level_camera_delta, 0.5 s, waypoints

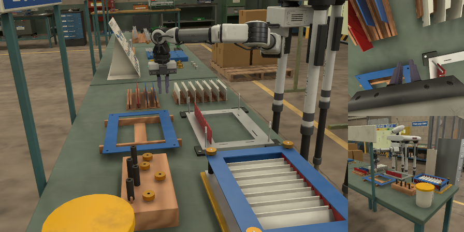R -57 385 1316, 0 100 0, 99 0 13, 18. Base. Camera 488, -1 36 93, 100 3 0

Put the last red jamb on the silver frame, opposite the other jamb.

R382502661500500501500 B500500500
